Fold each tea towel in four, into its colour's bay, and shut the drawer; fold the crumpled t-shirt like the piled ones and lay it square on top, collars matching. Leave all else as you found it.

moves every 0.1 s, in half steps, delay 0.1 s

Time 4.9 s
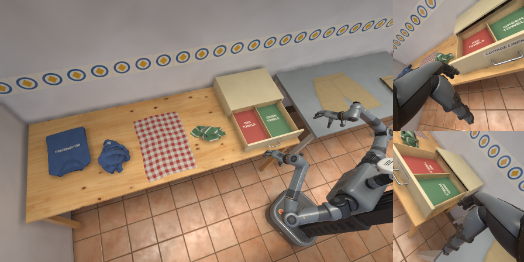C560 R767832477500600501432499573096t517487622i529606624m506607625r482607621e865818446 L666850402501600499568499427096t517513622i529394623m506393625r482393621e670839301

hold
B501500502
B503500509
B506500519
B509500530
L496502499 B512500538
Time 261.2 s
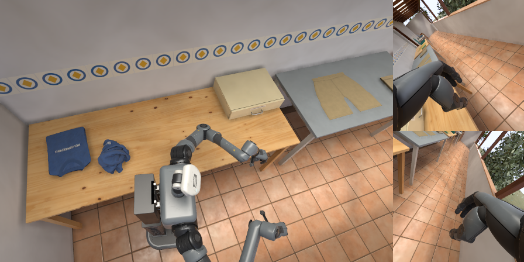C560 R635820286500600500599500513041t516518623i526575624m506575625r485575621e559790209 L622820385500600500401500488040t517481623i526425625m506425624r485425621e535814432

R499500502 B494500542
L500500500500498500500 B493500547
B492500552
L498498501 B491500556
B490500561
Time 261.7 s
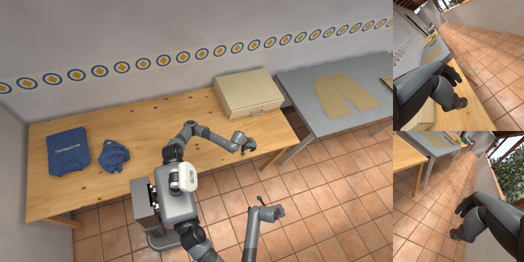C560 R635820310500600500596500529041t516518623i526575624m506575625r485575621e573790221 L606820405500600500404500471040t517481623i526425625m506425624r485425621e512814437

R499498502 B490500565
B490500569
B489500573
B488499576
L498500499 B488499580
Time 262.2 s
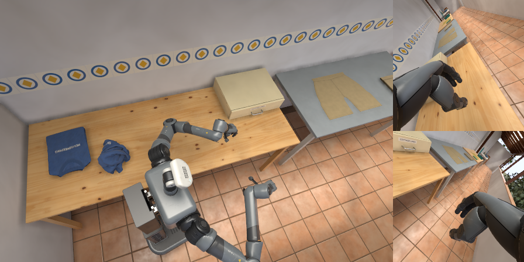C560 R628820344500600500586500550041t516518623i526575624m506575625r485575621e588790243 L577820430500600500414500449040t517481623i526425625m506425624r485425621e478814438

B488499582
B487499584
B487499586
R498500499 B486499588
B486499589
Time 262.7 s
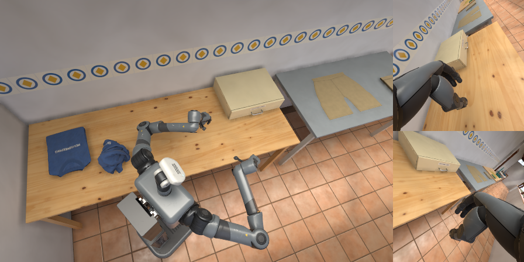C560 R608820382500600500568500574041t516518623i526575624m506575625r485575621e600790274 L534820450500600500433500426040t517481623i526425625m506425624r485425621e437814428

B486499590
B486499591
B486499591
B486499590
B487499589
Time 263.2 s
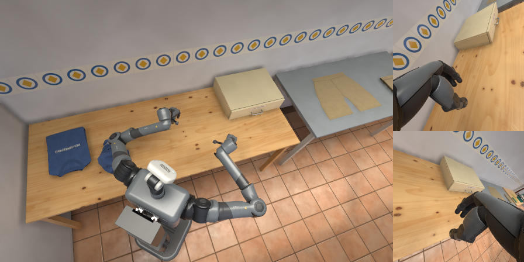C560 R574820415500600500541500591041t516518623i526575624m506575625r485575621e601790310 L482820455500600500460500408040t517481623i526425625m506425624r485425621e397814404

B487499588
B487499588
B486499586
B487499584
B487499582
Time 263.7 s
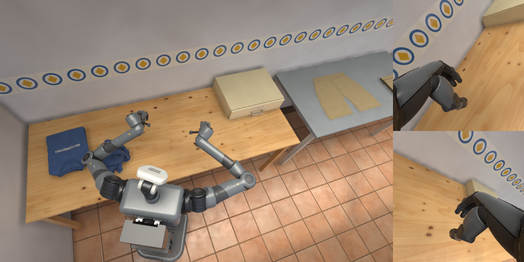C560 R532820436500600500510500600041t516518623i526575624m506575625r485575621e591790345 L432820445500600500491500400040t517481623i526425625m506425624r485425621e368814369

B488499579
B488499576
B489499572
B489499569
B490499565
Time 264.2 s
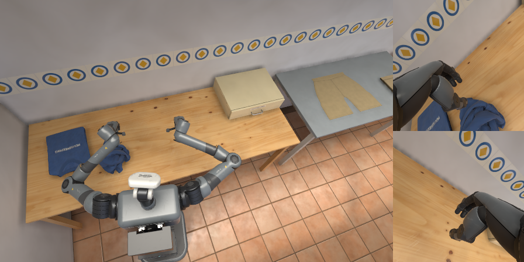C560 R490820442500600500481500598041t516518623i526575624m506575625r485575621e573790371 L393820422500600500519500402040t517481623i526425625m506425624r485425621e352814332

R502500499 B490499561
B491499557
R502500501 L502500501 B492499552
B493499547
R502500501 L501500502 B493499542
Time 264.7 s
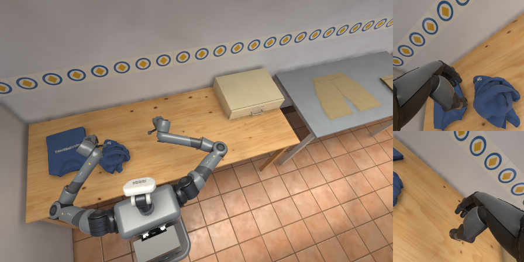C560 R458820438500600500460500591041t516518623i526575624m506575625r485575621e554790388 L367820397500600500541500409040t517481623i526425625m506425624r485425621e348814300

B494499537
B495499532
B496499527
B496499522
R501500502 L501500502 B497500516
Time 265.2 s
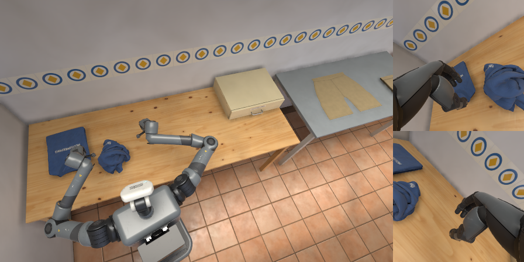C560 R440820432500600500448500585041t516518623i526575624m506575625r485575621e541790395 L355820380500600500553500415040t517481623i526425625m506425624r485425621e348814281

B498500511
B500500506
R502500501 L502500501
hold
hold
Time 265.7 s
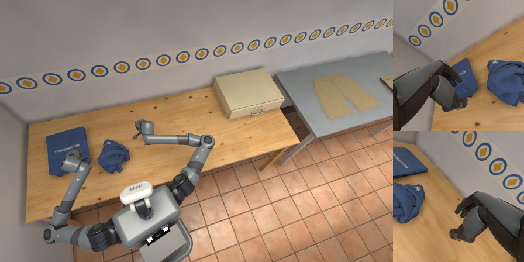C560 R435820430500600500444500583041t516518623i526575624m506575625r485575621e538790397 L352820375500600500556500417040t517481623i526425625m506425624r485425621e349814276

hold
R488502484t501504500i500498500m500497500r500498500
R473506468t501505500i500499500m500499500r500496500
R458512454t501515498i499493499m500496499
R449516443t500501500i500500501m500499500
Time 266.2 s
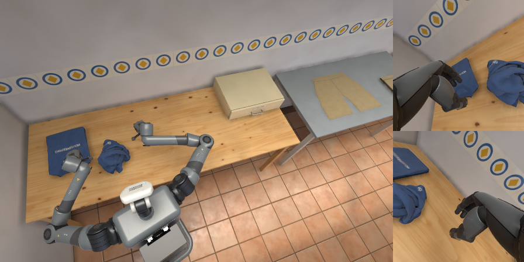C560 R432821427500600500445500583036t517521623i526573624m506574625r485573621e535791398 L352820375500600500556500417040t517481623i526425625m506425624r485425621e349814276

R446522440t501509498i500495499m500496499
R449526441t500495501i500501501m500499501
R451530443m500499500
R452532446
R456534447500502500500
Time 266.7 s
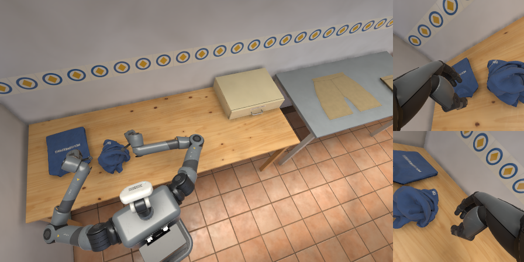C560 R418827412500600500445500583029t517525623i526571625m506571625r485571621e521799401 L352820375500600500556500417040t517481623i526425625m506425624r485425621e349814276

R458536449e450520501
R458538449
R460540450499500502500
R460546448
R462552448
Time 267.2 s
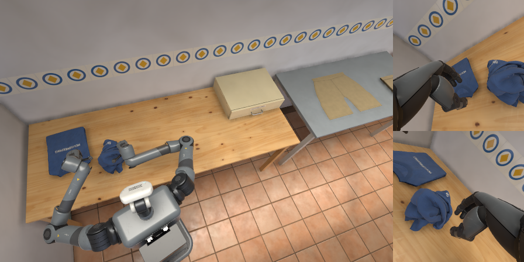C560 R406837399500600501445500584032t517523624i526571625m506571624r485571621e507806401 L352820375500600500556500417040t517481623i526425625m506425624r485425621e349814276

R461558450500502500500
R464562455
R470566463e467526483
R474568472501500502500e476524483
R480568482e484526483
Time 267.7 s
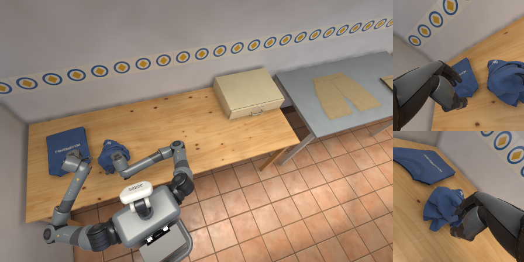C560 R396853387500600501446499584032t517523624i526571625m506571624r485571621e495814397 L352820375500600500556500417040t517481623i526425625m506425624r485425621e349814276

R486572490e490526483
R488576497e494524484
R490576499e494524484
R493566502e495522486
R495548503e499516489
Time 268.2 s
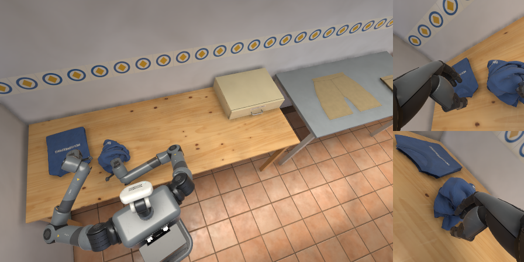C560 R392873384500600502446498584032t517523624i526571625m506571624r485571621e492821392 L352820375500600500556500417040t517481623i526425625m506425624r485425621e349814276

R499526502e500508494
hold
hold
hold
hold
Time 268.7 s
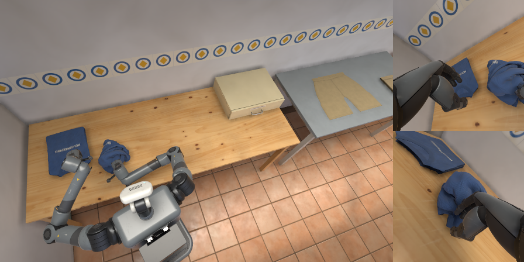C560 R392880385499600502446498584032t517523624i526571625m506571624r485571621e492823391 L352820375500600500556500417040t517481623i526425625m506425624r485425621e349814276

R500500500
R499520502500502500500
R497548503
R497548503
R499526502
R502510501
hold
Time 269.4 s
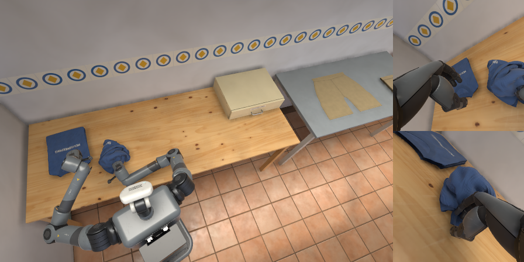C560 R391888385499600502447498585031t517523624i526571625m506571624r485571621e491826389 L352820375500600500556500417040t517481623i526425625m506425624r485425621e349814276

R500502500m500501501
R500504500
hold
R500504500
hold
R500506500
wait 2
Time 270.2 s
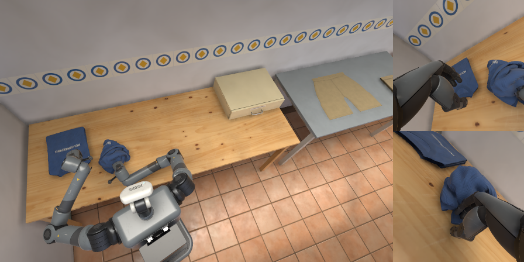C560 R391889385499600502447497585031t517523624i526571625m506570624r485571621e491826388 L352820375500600500556500417040t517481623i526425625m506425624r485425621e349814276

Rt500501500i500497500m500500501
Rt500505500i499493499m500496500r500496500
Rm500495500
Rt500505500i499494500m500495500r500496500
Rt500504500i500496500m500496500r500496500
Rt500504500i500496500m500496500r500496500
R501506498t500504500i499494500m500496501r500496500
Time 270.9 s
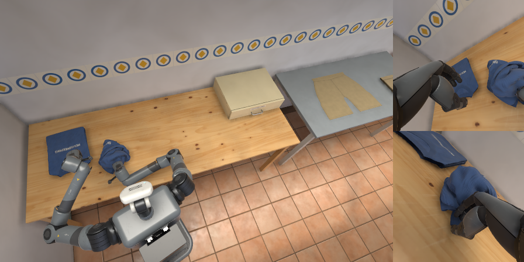C560 R391889386499600502447497585019t517529624i525563625m506565624r486566621e491826388 L352820375500600500556500417040t517481623i526425625m506425624r485425621e349814276

Rt500504500m500496501r500496500
Rt500504500i500495500m500496501r500496500
Rt500504500i499494500m500496500r500496500
R502508499t500505500i499494500m500495500r500496500
Rt500505500i499493500r500496500
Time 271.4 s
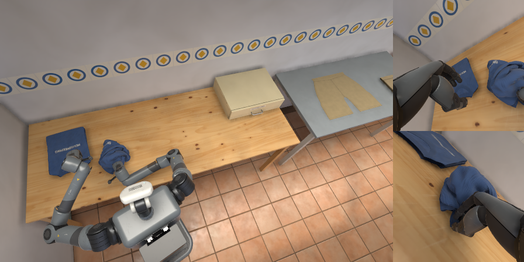C560 R391889385499600502447497585007t517534624i524557625m506559624r486560621e491826388 L352820375500600500556500417040t517481623i526425625m506425624r485425621e349814276

Rt500505500i499492499m500496501r500496500
R502506499t500506500m500496501r500496500
Rt500507499r500496500
R501508498498500499500t500503499i500498499m500496500r500496500
Rt501506498i500497499m500499500r500495500
